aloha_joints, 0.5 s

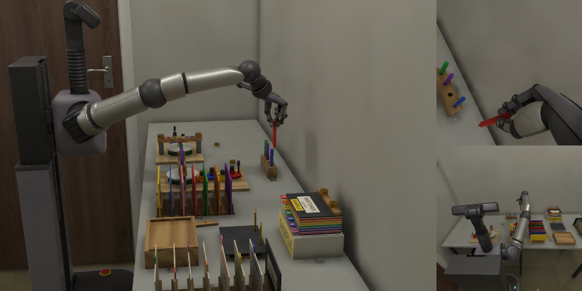R joints 120 25 48 34 136 62 165, 685 -241 211, 0 0 -100, 97 25 0, 3, tips 12 30 104, 20 44 106, 5 47 105, -8 35 49. Torso joints 600. Base. Camera 302 -1838 655, 12 95 -30, 99 -13 -1
[2.097, 0.443, 0.843, 0.588, 2.377, 1.088, 2.881, 0.04, 0.012, 0.030, 0.104, 0.020, 0.044, 0.106, 0.005, 0.047, 0.105, -0.008, 0.035, 0.049, 0.600, 0.000, 0.000, 0.000]

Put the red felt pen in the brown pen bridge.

[2.267, 0.575, 0.863, 0.978, 2.357, 1.051, 2.869, 0.00, 0.012, 0.038, 0.102, 0.019, 0.040, 0.104, 0.005, 0.043, 0.103, -0.008, 0.036, 0.048, 0.600, 0.000, 0.000, 0.000]
